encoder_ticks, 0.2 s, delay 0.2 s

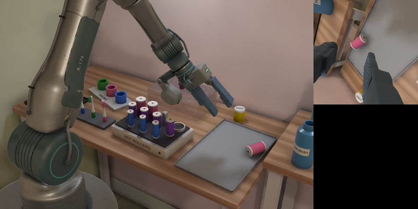R joints -2 26 115 -60 45 33, 562 -135 150, 20 -60 -77, -18 75 -63, 48. Torso joints 112. Base. Camera -367 -624 780, 68 53 -51, 60 -80 -2
2029,2339,3355,1364,2555,2429,48,112,0,0,2048

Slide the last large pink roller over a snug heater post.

2117,2363,3315,1434,2453,2472,48,112,0,0,2048
